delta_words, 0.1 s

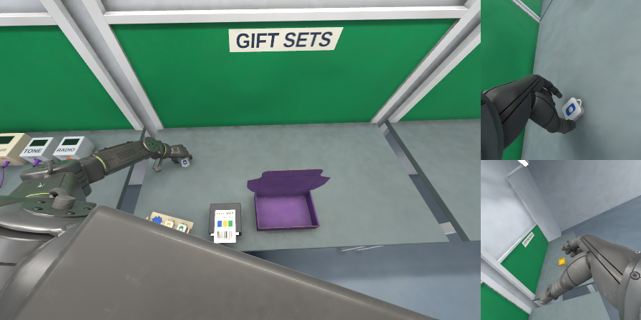R 546 139 123, 32 37 87, 94 -2 -34, 81, tips 13 -10 103, 18 89 104, 3 90 105, -11 90 102, -24 88 86. L -271 711 452, -7 98 18, -93 0 -37, 32, tips 12 -8 104, 13 -70 105, 5 -37 62, -8 -34 56, -18 -33 50. Base. Head 17 57. Camera 744, 0 84 54, 100 0 0

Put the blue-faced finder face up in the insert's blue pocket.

R right 0 tipaway 0 L down 17 away 1 tipaway 0 open 1t500500500i500500500m500500500l500500500 B500500500 E499500
